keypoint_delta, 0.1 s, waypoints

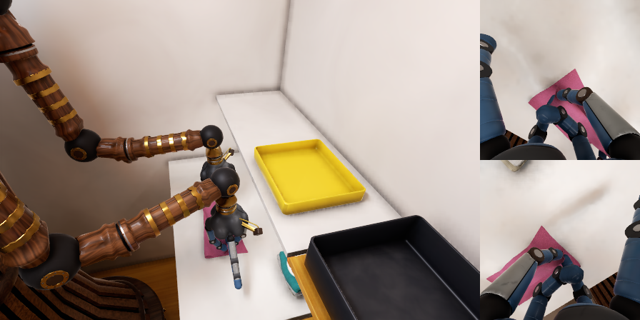R -20 765 555, 3 100 0, -97 3 -22, 0, tips 0 -6 177, 153 0 150, 0 13 180, 26 0 114. L -53 764 794, 11 99 2, 95 -12 29, 0, tips 0 5 175, 139 0 161, 0 -13 181, 26 0 113. Camera 1615, 2 59 81, 100 -3 0

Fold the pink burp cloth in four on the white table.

R505516502502500500502500500t500503498i500500499m500497498r501500501 L503518499506500502506500502t500499500i500500499m500504498r499500500
